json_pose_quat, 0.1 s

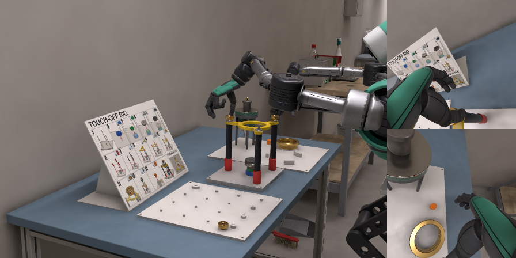R 562 -453 123, -27 18 -95, 78 -53 -33, 96, tips 15 -25 116, 21 119 116, 4 120 117, -12 120 114, -28 115 94. L 649 4 215, 0 1 -100, -91 -41 0, 46, tips 21 -14 125, 23 -75 125, 6 -75 125, -10 -40 66, -21 -39 59. Base. Camera -88 1592 587, 46 -86 -24, -88 -47 1
{"right": {"position": [0.562, -0.453, 0.123], "rotation": [0.145, -0.872, -0.461, 0.079], "gripper": 0.096, "thumb": [0.015, -0.025, 0.116], "index": [0.021, 0.119, 0.116], "middle": [0.004, 0.120, 0.117], "ring": [-0.012, 0.120, 0.114], "little": [-0.028, 0.115, 0.094]}, "left": {"position": [0.649, 0.004, 0.215], "rotation": [0.004, -0.839, 0.544, 0.003], "gripper": 0.046, "thumb": [0.021, -0.014, 0.125], "index": [0.023, -0.075, 0.125], "middle": [0.006, -0.075, 0.125], "ring": [-0.010, -0.040, 0.066], "little": [-0.021, -0.039, 0.059]}, "base": [0.000, 0.000, 0.000]}

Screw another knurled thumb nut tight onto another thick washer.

{"right": {"thumb": [0.015, -0.025, 0.115], "middle": [0.004, 0.119, 0.118], "little": [-0.029, 0.116, 0.094]}, "left": {"position": [0.648, -0.008, 0.215], "rotation": [0.004, -0.839, 0.545, 0.003], "gripper": 0.047, "thumb": [0.013, -0.014, 0.124], "ring": [-0.010, -0.040, 0.065]}}
